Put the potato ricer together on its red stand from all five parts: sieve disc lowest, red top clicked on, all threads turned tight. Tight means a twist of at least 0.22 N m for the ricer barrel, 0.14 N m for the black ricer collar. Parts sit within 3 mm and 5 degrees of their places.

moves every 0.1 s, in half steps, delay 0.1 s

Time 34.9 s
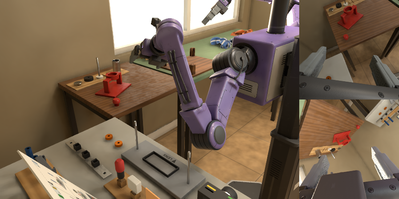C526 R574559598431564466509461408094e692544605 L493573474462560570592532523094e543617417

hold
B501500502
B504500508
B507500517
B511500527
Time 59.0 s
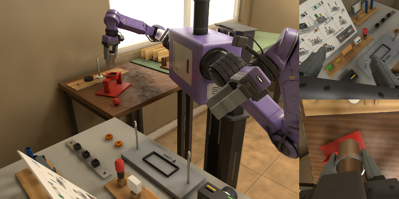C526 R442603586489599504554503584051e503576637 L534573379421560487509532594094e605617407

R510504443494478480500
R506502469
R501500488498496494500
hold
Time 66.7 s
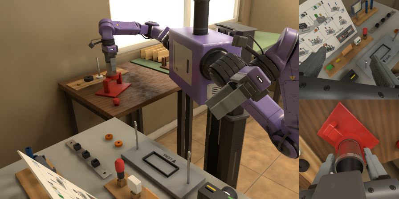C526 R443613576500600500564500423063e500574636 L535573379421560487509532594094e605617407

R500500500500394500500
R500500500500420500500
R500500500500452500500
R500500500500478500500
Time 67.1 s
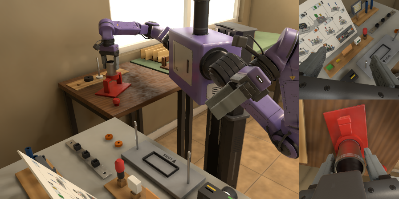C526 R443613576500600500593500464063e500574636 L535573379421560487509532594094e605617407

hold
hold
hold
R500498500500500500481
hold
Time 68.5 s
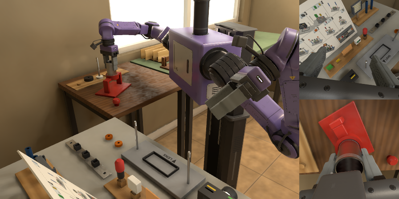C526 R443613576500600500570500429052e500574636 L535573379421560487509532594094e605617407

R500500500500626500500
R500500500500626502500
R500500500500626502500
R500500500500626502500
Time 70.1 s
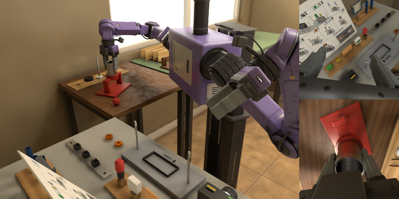C526 R444614576500600500425500566052e500574636 L535573379421560487509532594094e605617407

R500500500500534500500
hold
hold
hold
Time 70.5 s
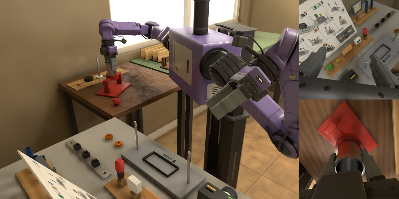C526 R444614576500600500441500581052e500574636 L535573379421560487509532594094e605617407

R500500500500500500512
hold
hold
hold
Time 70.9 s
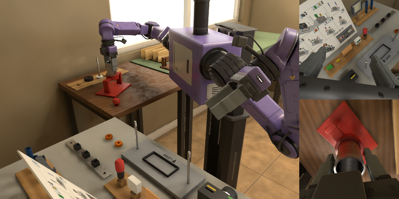C526 R443614576500600500441500581064e500574636 L535573379421560487509532594094e605617407

R500500500500488500500
R500500500500468500500
R500500500500438500500
R500500500500410500500
R500498500500388500500
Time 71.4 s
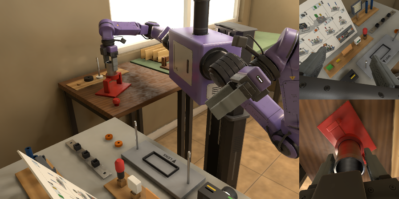C526 R443614576500600500425500566064e500574636 L535573379421560487509532594094e605617407

R500498500500378500500
R500500500500374500500
R500500500500374500500
R500500500500374500500
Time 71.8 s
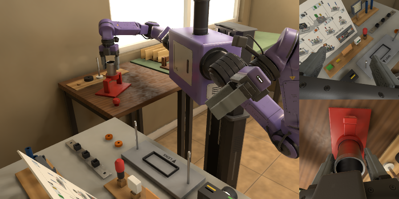C526 R443613576500600500400500509064e500574636 L535573379421560487509532594094e605617407

R500500500500374500500
R500500500500374500500
R500500500500374500500
R500500500500374500500
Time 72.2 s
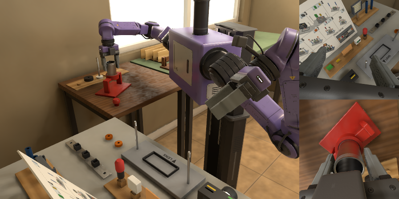C526 R443614576500600500428500431064e500574636 L535573379421560487509532594094e605617407

R500500502500376500500
R500500502500376500500
R500500500500374500500
R500500500500374500500
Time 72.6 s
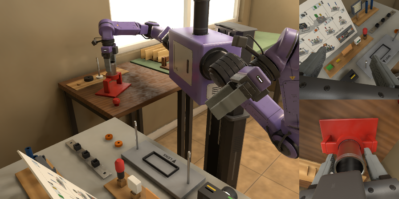C526 R443614576500600500494500400064e500574636 L535573379421560487509532594094e605617407

R500500500500374500500
R500500500500374500500
R500500500500374500500
R500500500500386500500
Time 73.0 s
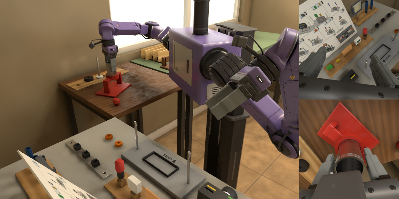C526 R443614576500600501557500418064e500574636 L535573379421560487509532594094e605617407

R500500500500406500500
R500500500500436500500
R500500500500466500500
hold
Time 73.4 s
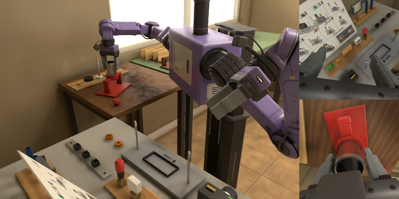C526 R443614576500600500594501467064e500574636 L535573379421560487509532594094e605617407

hold
hold
R500500500500500500481
hold
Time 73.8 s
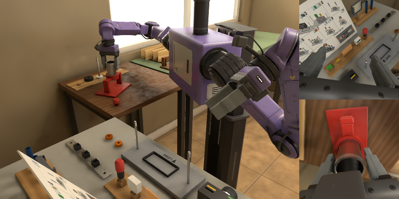C526 R443614576500600500595500469062e500574636 L535573379421560487509532594094e605617407

hold
hold
R500500500500512500493
R500500500500532500504
R500500500500564500500
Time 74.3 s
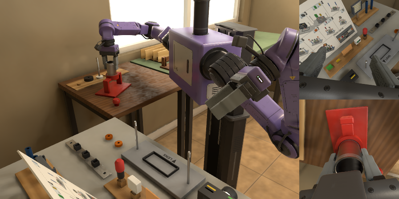C526 R443614576500600500594500466051e500574636 L535573379421560487509532594094e605617407

R500500500500594500500
R500500500500614500500
R500500500500624500500
R500500500500628500500
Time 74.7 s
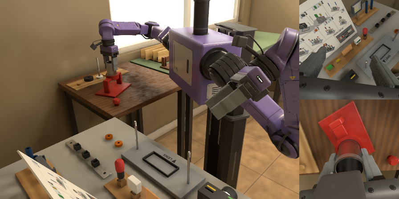C526 R443614576500600500570500428051e500574636 L535573379421560487509532594094e605617407

R500500500500628502500
R500500500500628502500
R500500500500628502500
R500500500500628502500
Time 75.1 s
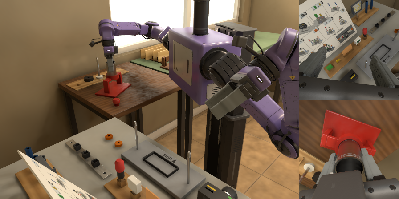C526 R444614576500600500501500400051e500574636 L534573379421560487509532594094e605617407

R500500500500628502500
R500500500500628500500
R500500500500630500500
R500500500500630500500
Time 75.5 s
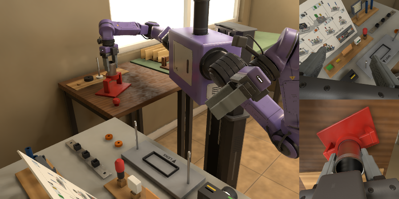C526 R443614576500600500424500435051e500574636 L534573379421560487509532594094e605617407

R500500500500628500500
R500500500500628500500
R500500500500628502500
R500500500500624502500
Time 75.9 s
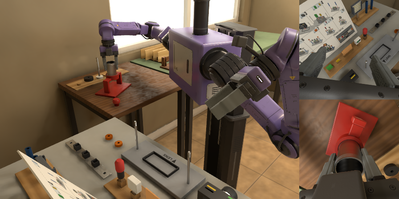C526 R444614576500600500400500496051e500574636 L535573379421560487509532594094e605617407

R500500500500612502500
R500500500500594502500
R500500500500574502500
R500500500500556502500
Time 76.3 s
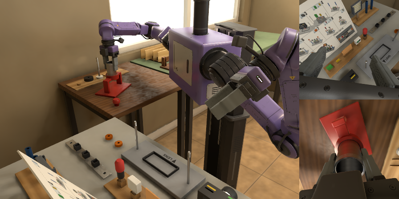C526 R444614576500600500420500561051e500574636 L534573379421560487509532594094e605617407

R500500500500538502500
R500500500500524500500
hold
hold
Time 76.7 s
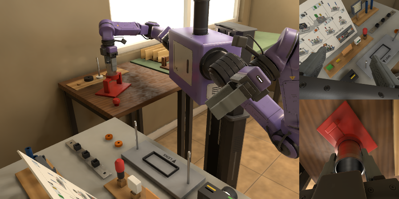C526 R443614576500600500440500580051e500574636 L535573379421560487509532594094e605617407

hold
R500500500500502500519
hold
hold
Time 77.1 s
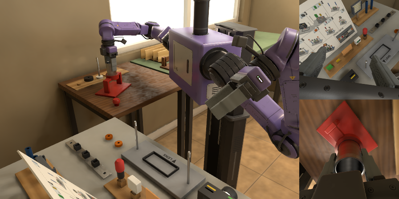C526 R443614576500600500440500580052e500574636 L535573379421560487509532594094e605617407

hold
R500498500
R500492500
R500480500
R500462500
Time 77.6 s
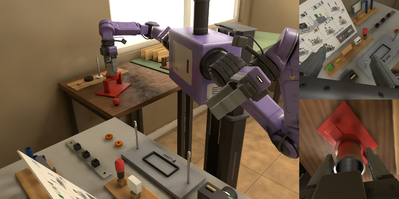C526 R443614576500600500441500581070e500574636 L535573379421560487509532594094e605617407

R500444500
R496430504502494504500
R493426511502486506500
R486436523505470512500
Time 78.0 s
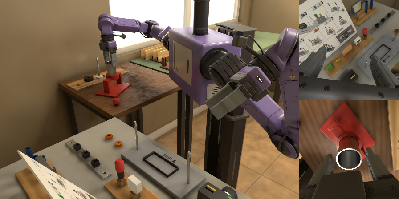C526 R443604576499600500440499580070e499571635 L534573379421560487509532594094e605617407

R479450536507454515496
R472470548512436521500
R464482559516424521493
R463494565517416519500
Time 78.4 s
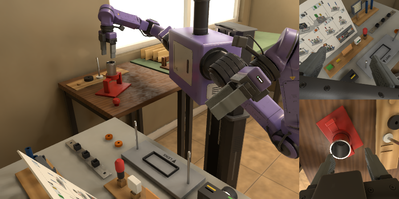C526 R440596581490600503424491564066e500572636 L535573379421560487509532594094e605617407

R461498567521414514491
R463504567523414508500
R463506567524412502492
R465510567524412498500
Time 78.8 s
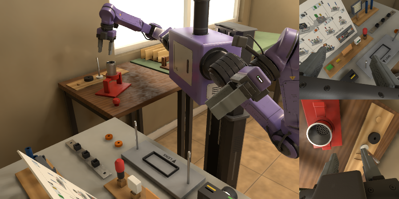C526 R433595594478597506403478511041e504579638 L535573379421560487509532594094e605617407

R465512567526412496495
R465516567528414498500
R467518567530414500500
R467520565534416503500e521512506
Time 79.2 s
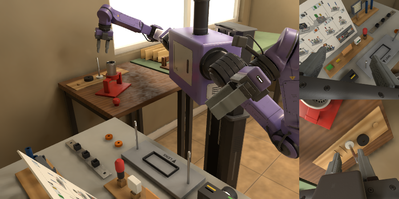C526 R428597604477597508409481464037e505580638 L535573379421560487509532594094e605617407

R467524561537418505500
R470528552535426509500
R473526544533436509500
R482522531525454508500
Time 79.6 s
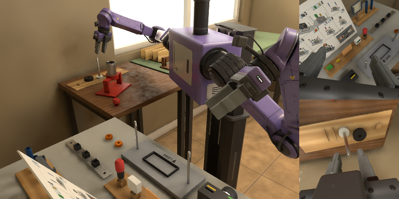C526 R421602616467593515442493419037e510584639 L535573379421560487509532594094e605617407

R488516521519468507500
hold
hold
hold
